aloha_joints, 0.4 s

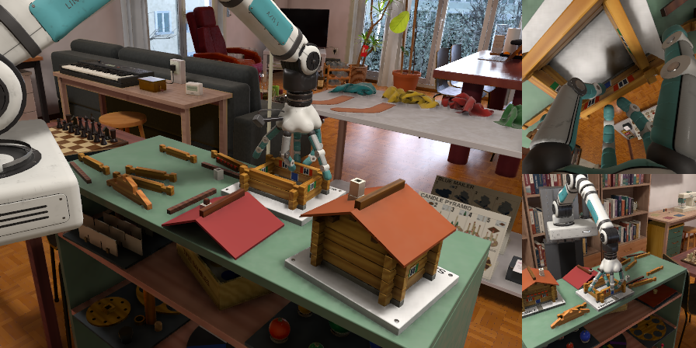R joints -11 49 79 1 49 -10, 699 124 72, 5 2 -100, 93 35 5, 27, tips 0 -22 146, 102 -33 137, 12 17 146, -13 17 146, -103 -34 137. Torso joints 722. Base. Camera 87 -694 470, 49 78 -39, 85 -52 3
[-0.186, 0.848, 1.378, 0.012, 0.860, -0.183, 0.17, 0.000, -0.022, 0.146, 0.102, -0.033, 0.137, 0.012, 0.017, 0.146, -0.013, 0.017, 0.146, -0.103, -0.034, 0.137, 0.722, 0.000, 0.000, 0.000]

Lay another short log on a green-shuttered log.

[-0.237, 0.744, 1.474, 0.014, 0.873, -0.133, 0.16, 0.000, -0.020, 0.146, 0.112, -0.036, 0.130, 0.011, 0.016, 0.146, -0.011, 0.016, 0.146, -0.112, -0.036, 0.130, 0.722, 0.000, 0.000, 0.000]
